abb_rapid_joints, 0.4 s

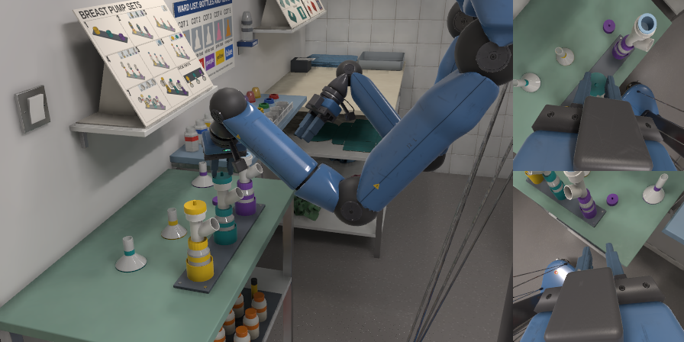R joints 26 6 126 44 -109 -47, 490 -251 1005, 48 50 -72, 71 -70 -1, 28. L joints -4 28 101 28 -106 -41, 616 76 1020, 29 -47 -83, -86 -52 0, 28. Torso joints 671. Base. Camera 190 1126 1485, 28 -88 -39, -95 -30 -2
T_ROB_R: MoveAbsJ [25.9,6.2,126.2,44.1,-109.0,-47.1], vmax, fine, tool0;
T_ROB_R: g_MoveTo 28.1;
T_ROB_L: MoveAbsJ [-4.0,28.3,101.0,28.1,-106.3,-41.3], vmax, fine, tool0;
T_ROB_L: g_MoveTo 28.2;
Set_torso [671.2];
Set_base [0.0,0.0,0.0];

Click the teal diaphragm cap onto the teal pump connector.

T_ROB_R: MoveAbsJ [21.7,8.6,121.2,40.5,-105.7,-46.9], vmax, fine, tool0;
T_ROB_L: MoveAbsJ [-2.4,28.5,104.7,29.8,-109.6,-39.7], vmax, fine, tool0;
T_ROB_L: g_MoveTo 28.5;
Set_base [0.1,0.0,0.0];
